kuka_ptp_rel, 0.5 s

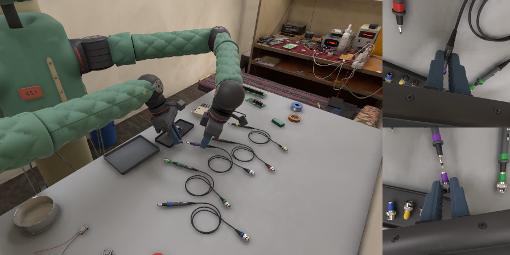R joints 97 5 -95 113 71 -75 -106, 571 288 39, 33 25 -91, 61 -79 0, 13. L joints 98 66 -98 113 111 -90 -96, 649 347 38, -25 -19 -95, 61 -79 0, 8. Torso joints 456. Camera 1078 -99 563, -60 54 -60, 66 75 2

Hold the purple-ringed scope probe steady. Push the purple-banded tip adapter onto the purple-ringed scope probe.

R: PTP_REL {A1 -0.03, A2 -0.16, A3 0.03, A4 -0.73, A5 0.14, A6 0.16, A7 -0.57}
R: GRIP(0.5)
L: GRIP(0.0)
